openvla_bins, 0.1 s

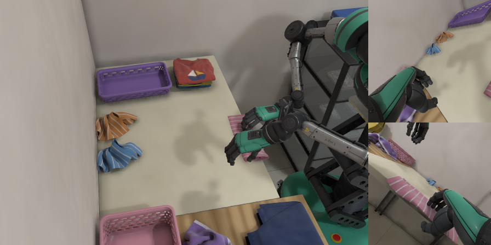R 269 40 1415, -52 72 45, -78 -19 -59, 44, tips 15 18 124, 21 77 125, 4 78 125, -12 75 122, -28 77 109. L 179 107 1108, -9 70 70, 98 17 -5, 36, tips 15 -22 124, 21 -72 125, 4 -72 125, -13 -73 122, -28 -75 109. Base. Camera 1772, 0 -72 -69

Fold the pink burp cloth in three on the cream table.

127 129 128 127 124 133 100 128 129 128 128 128 128 128 128 128 128 126 128 128 124 128 128 128 128 128 128 128 94 128 128 128 128 128 128 128 128 128 128 128 128 128 128 128 128 128 128
